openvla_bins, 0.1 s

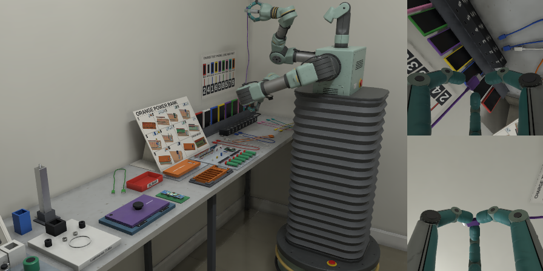R 233 -675 2134, -84 -23 49, -33 94 -12, 12, tips 0 -13 133, 11 5 132, -15 8 134. L 245 -176 2283, -55 49 68, 49 84 -21, 36, tips 0 26 132, 23 -13 132, -23 -13 132. Base. Camera 679, 0 -96 -29

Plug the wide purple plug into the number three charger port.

128 128 128 128 128 128 1 128 128 128 128 128 128 128 128 128 127 128 129 128 125 127 60 128 126 127 127 129 127 129 129 127 128 128 128
